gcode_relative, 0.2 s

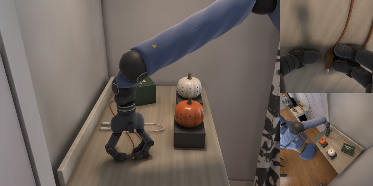R 653 259 2, -5 1 -100, -18 -98 0, 23, tips 0 -24 158, 15 23 159, -15 22 159. Base. Camera -25 560 586, 81 -42 -42, -47 -88 -4

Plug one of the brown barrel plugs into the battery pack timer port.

G91 G1 X0.1 Y-0.5 Z0.9 A0.1 B-0.2 C-1.3 S24.3
M100 (index) 0.0 -0.3 1.0
M100 (middle) 0.0 -0.1 1.3
